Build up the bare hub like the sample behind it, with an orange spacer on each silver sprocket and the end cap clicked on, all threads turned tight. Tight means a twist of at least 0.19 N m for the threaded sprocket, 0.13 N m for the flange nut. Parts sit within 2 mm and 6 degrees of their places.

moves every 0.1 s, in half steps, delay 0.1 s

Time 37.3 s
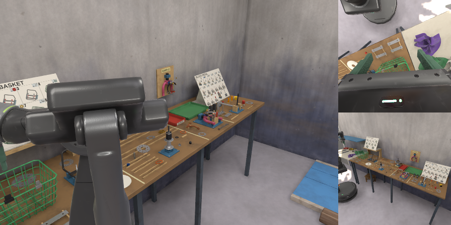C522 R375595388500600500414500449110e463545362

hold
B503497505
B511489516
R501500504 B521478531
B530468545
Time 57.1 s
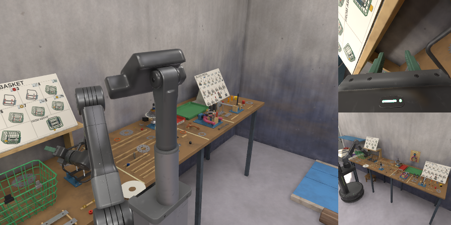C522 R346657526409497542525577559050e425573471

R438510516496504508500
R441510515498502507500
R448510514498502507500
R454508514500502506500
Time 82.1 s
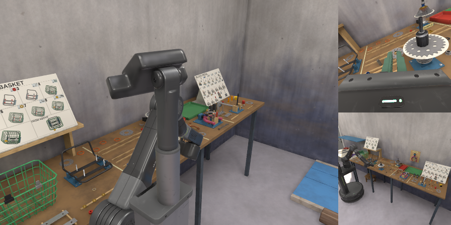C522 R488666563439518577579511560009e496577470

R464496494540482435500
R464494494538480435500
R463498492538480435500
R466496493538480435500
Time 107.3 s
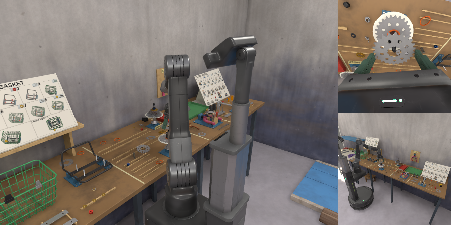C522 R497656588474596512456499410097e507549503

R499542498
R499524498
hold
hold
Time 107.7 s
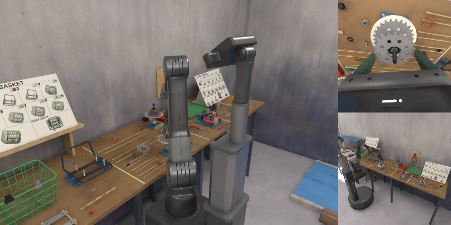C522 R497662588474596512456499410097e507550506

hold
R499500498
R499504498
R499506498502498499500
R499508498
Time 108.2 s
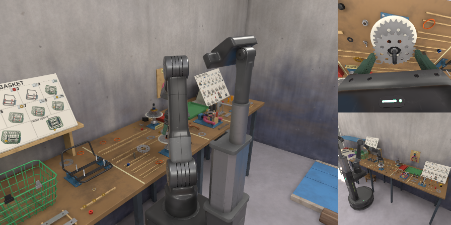C522 R497663588474596512457500410097e507550506

R499510498
R499510498
R499508498
R499508498
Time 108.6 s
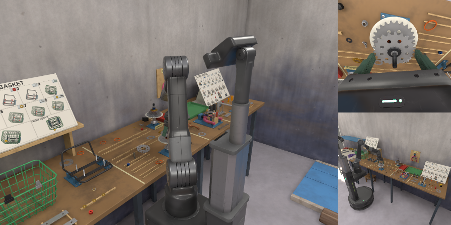C522 R497665588474596513457500410097e507551508

R499508498
R499508498
R499510498
R499510498
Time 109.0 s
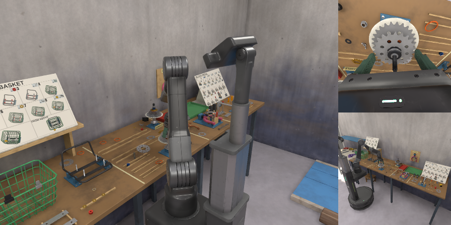C522 R497668588474596513457500410097e506551509

R499510498
R499510498
R499508498
R499508498
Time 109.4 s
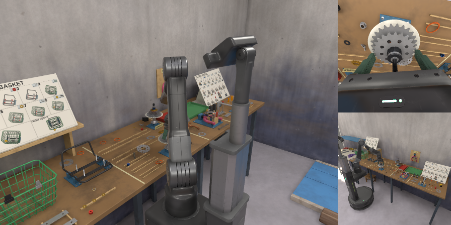C522 R497670588474596513457500410097e506552511

R499510498
R499510498
R499508498
hold
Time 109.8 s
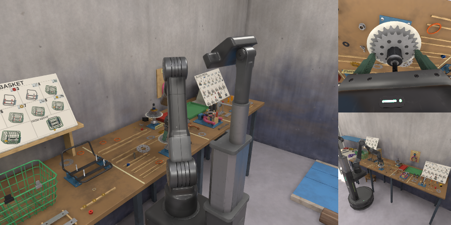C522 R497672588474596513457500410097e506553512

hold
hold
R499498498501500502510
R499500498501500502509
hold
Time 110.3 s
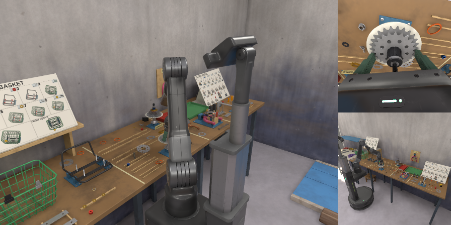C522 R497672588473595513457500410100e506553513

hold
R499482498
R499454498
R501428496
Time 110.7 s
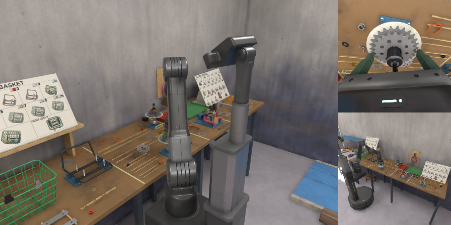C522 R497670588473595513457500410106e507552510

R501412496
R497418497
R493442498
R471474502500498500500
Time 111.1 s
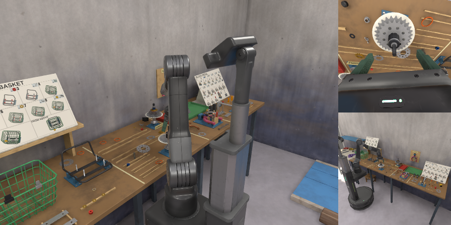C522 R497653588473595513457500410106e508548500

R434498507498492501500
R403516507496484501460
R384526508496478501460
R375530507497470503460
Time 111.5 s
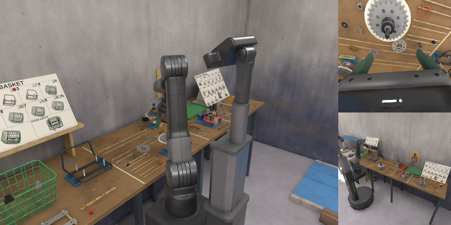C522 R481654589472596509465498406106e501550505

R372530504496466506500
R374532503496464506500
R373532501496460508462
R372532499495458510500
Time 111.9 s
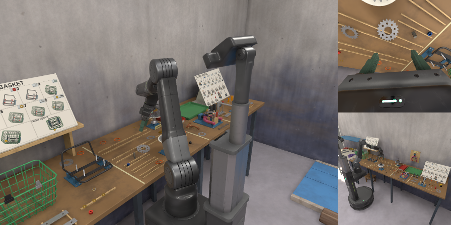C522 R453661591469595498490494401066e489557516

R373532497496458512500
R373532497497458514500
R373532495497460516500
R375534494500460517500
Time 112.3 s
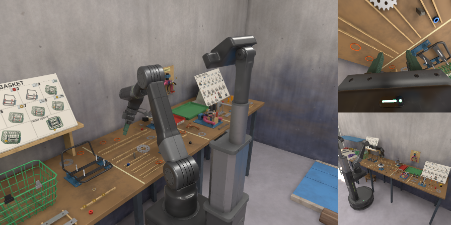C522 R425668590464592483523491403052e475568527

R374534492500462517500
R374532492498464518500
R376534491500468517500
R378536491500472517500
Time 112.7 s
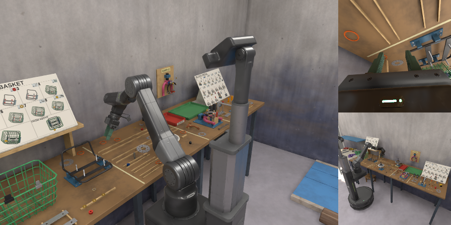C522 R397676589460587471550494413052e459582534

R379536488499476515500
R390534489500482513500
R405532489
R425528491501498504500
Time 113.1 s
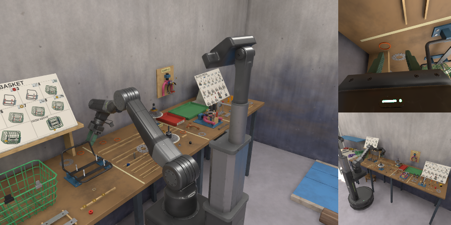C522 R372684586457583464563499423052e445599537

R444528492
R466520495
R489508498
R499498498
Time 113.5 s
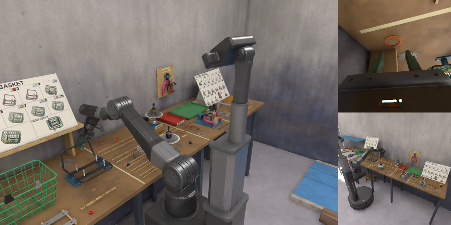C522 R361689585457583464564500423052e440606537

hold
hold
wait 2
R503498501
hold
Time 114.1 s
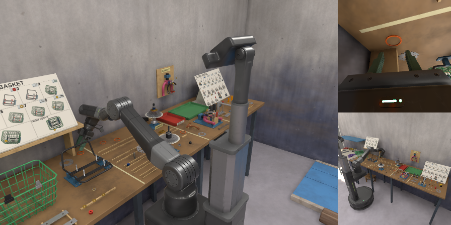C522 R361689585456583465563500423052e441605537

hold
hold
R503514497
R503530497
R502532499
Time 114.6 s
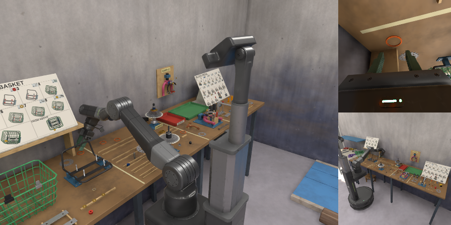C522 R361692585456583464563500423052e440607538

R500524500
R502516499
R501512497
hold
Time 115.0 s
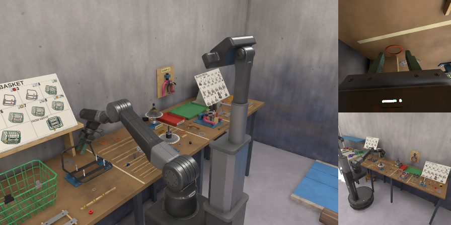C522 R361697585456583464563500423052e439609538

hold
R500500500500500500479
hold
hold
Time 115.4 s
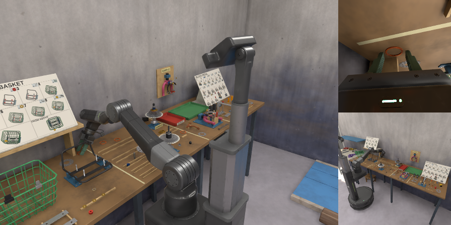C522 R361697585456583464563500423050e439610538

R501500497
hold
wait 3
R501494497
R501486497
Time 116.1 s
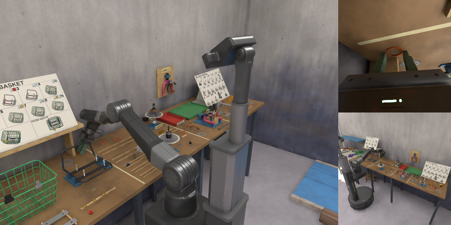C522 R361697585456583464563500423041e439609538

R504474499
R510464499
R525454499
R540444498500502500500
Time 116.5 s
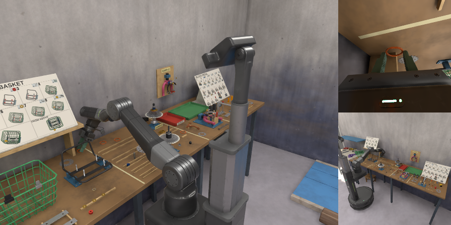C522 R363690585456583464563500423041e442604537

R566436500500506500500
R589432500501512497500
R606432500501514497500
R614436499501516496500
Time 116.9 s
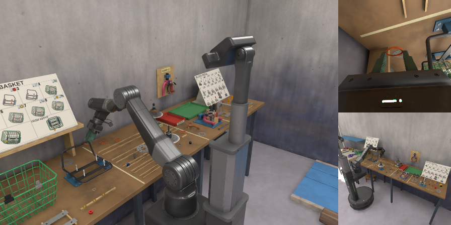C522 R381676585454583469557501418041e455585533

R619442500501520496500
R619446500501520497500
R621450499501522497500
R621452501501522497500
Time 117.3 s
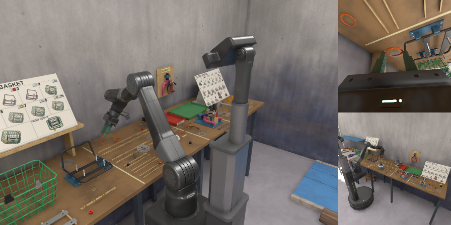C522 R408664586451584477543500410041e472568526

R623452500501524497500
R623454500499524498500
R623456500500524500500
R624458502500524500500
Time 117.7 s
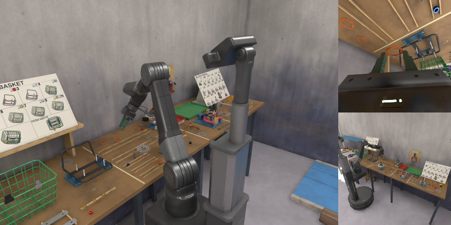C522 R435654586448584487526500403041e489557517

R626460502500522500500
R625462500501522502500
R625466500501520502500
R627468499499520503500
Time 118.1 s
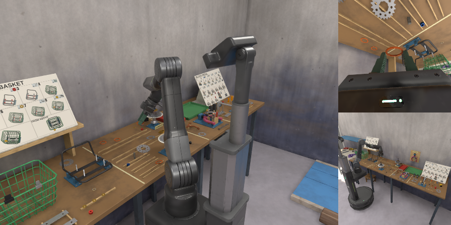C522 R462646587445584496509501400041e502551508

R628476501499518503500
R623484500500514500500
R608498499500510500500
R587514501500506500500
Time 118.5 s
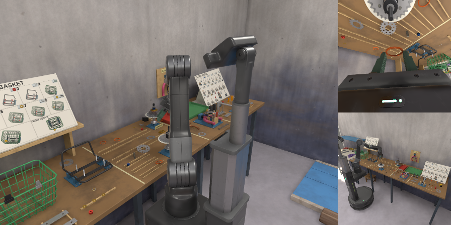C522 R489643587444583502498501400041e511549504

R558532501
R530546500
R510552499
R501554497
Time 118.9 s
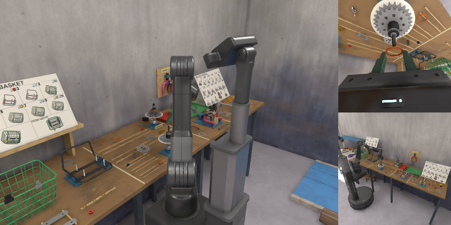C522 R497652587444583502497500400041e514551510

R499550498
R499544498
R499526498
R499508498
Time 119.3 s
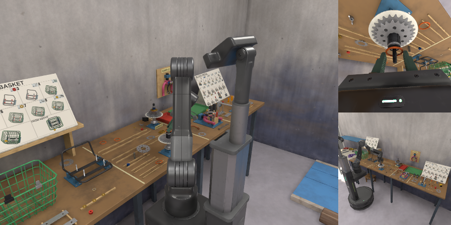C522 R497661587444583502497500400041e514554515

hold
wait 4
R497498497
hold
hold
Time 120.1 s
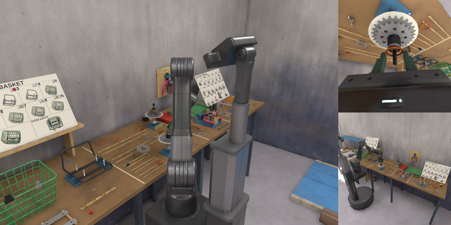C522 R497661587444583502497501400041e514554515

hold
R501502497
R501506497500502500500
R500508500
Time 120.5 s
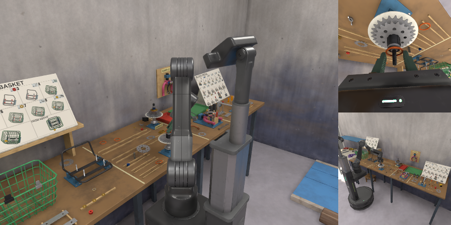C522 R497662587444583502496501400041e514554515

R499510498
R499510498
R499510498
R499510498
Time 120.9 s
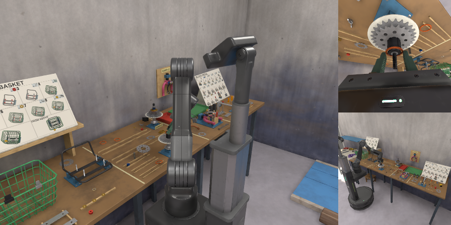C522 R497664587444583503496500400041e514554516

R499508498
R499508498
R499510498500500500500
R501510497
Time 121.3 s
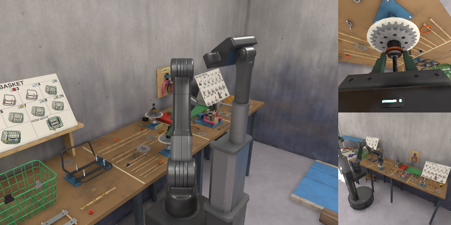C522 R497667587444583502496500400041e514555518

R501508497
R501508497
R499510498
R499510498
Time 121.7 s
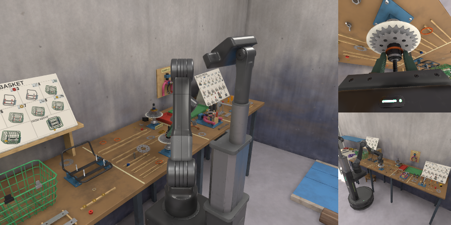C522 R497669587444583502496500400041e514556519

R499510498
R501510497
R501508497
R501506497
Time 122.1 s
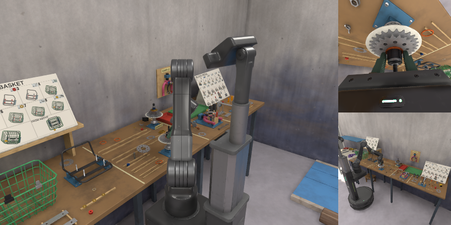C522 R497671587443582502496500400041e514557521

hold
hold
R501500497500500500510
R501500497500500500509
hold
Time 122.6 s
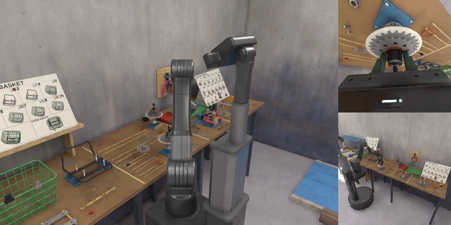C522 R497671587443582502496500400041e514557521

hold
R499496496
R499474496
R499446498
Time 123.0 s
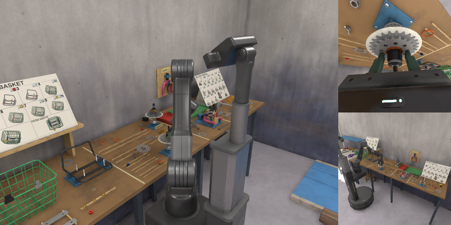C522 R497669587443582502496500400050e514556520

R499424498
R497416499
R497428499
R492452501499500498500
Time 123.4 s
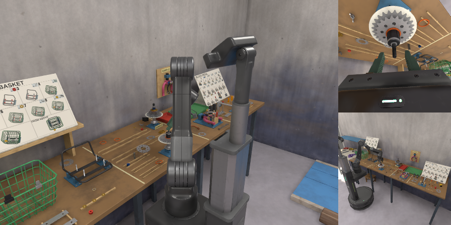C522 R497653587444583503496500400050e514552510

R468488505496506495500
R442518510492512488540
R420546514486522478540
R411562517482532468540
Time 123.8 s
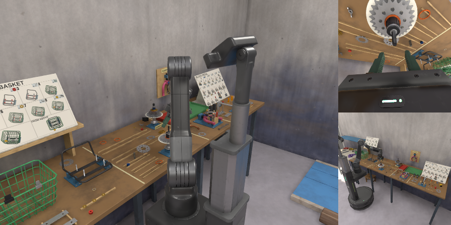C522 R486656590452588502486494401050e508552511

R411570517482540462540
R414574516483544459540
R422578513488544460532
R430578512492542465500
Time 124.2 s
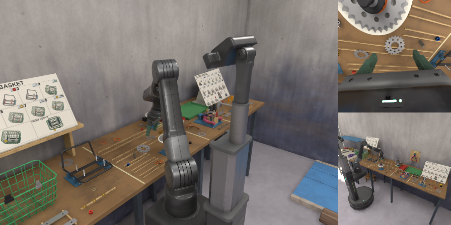C522 R467672594481598500454491411098e491558520

R443574508496536472500
R461568503499526479500
R477556502500516487500
R489544500499510492500
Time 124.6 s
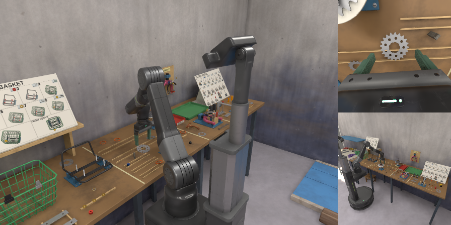C522 R458688595498600500437499423098e478567528

R497524499
R499508498
hold
hold
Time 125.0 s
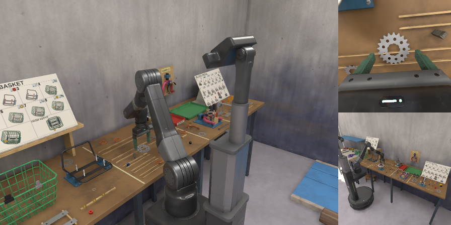C522 R457691595500600500435500424098e477569530

R505504496509482507500
R509512497518466515500
R508518497516468515500
R504522499512478510500
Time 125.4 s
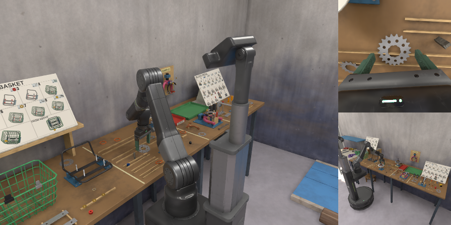C522 R458694595491599508450502414098e479568529

R500520500506488504500
R499512498
R499504498
R499502498501500502477
